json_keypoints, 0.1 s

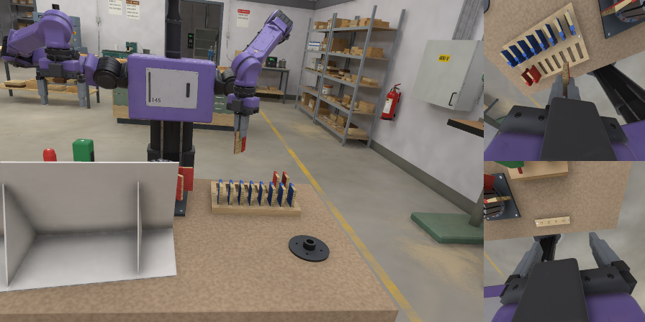R 369 -318 289, 0 0 -100, 0 -100 0, 94. L 431 227 234, -1 1 -100, -65 -76 -1, 11. Base. Camera 1401 20 515, -91 21 -36, 18 98 10
{"right": {"points": [369.2, -317.6, 409.1, 369.3, -260.6, 289.1, 369.6, -374.6, 289.1]}, "left": {"points": [431.7, 225.4, 354.1, 420.7, 215.3, 234.0, 441.0, 238.8, 234.2]}, "base": [0.0, 0.0, 0.000]}

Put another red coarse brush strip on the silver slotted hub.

{"right": {"points": [369.3, -317.8, 409.1, 369.5, -260.7, 289.1, 369.7, -374.7, 289.0]}, "left": {"points": [426.0, 130.9, 354.7, 416.2, 128.5, 234.7, 435.2, 134.9, 234.7]}}
